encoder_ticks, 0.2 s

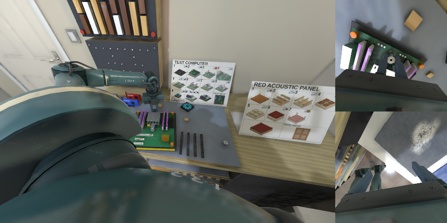R joints 99 84 -95 118 -87 93 -145, 362 -380 216, 0 0 -100, 0 -100 0, 110. L joints 48 84 -65 99 -97 74 -107, 377 476 77, 0 -1 -100, 85 -53 0, 19. Torso joints 444. Base. Head 46 44. Camera 86 59 555, 49 51 -70, 72 -69 0
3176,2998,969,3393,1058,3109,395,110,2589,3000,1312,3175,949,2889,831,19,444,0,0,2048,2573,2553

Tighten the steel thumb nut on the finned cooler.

3176,2999,969,3394,1057,3109,395,110,2583,3005,1316,3183,940,2883,541,0,444,0,0,2048,2571,2553
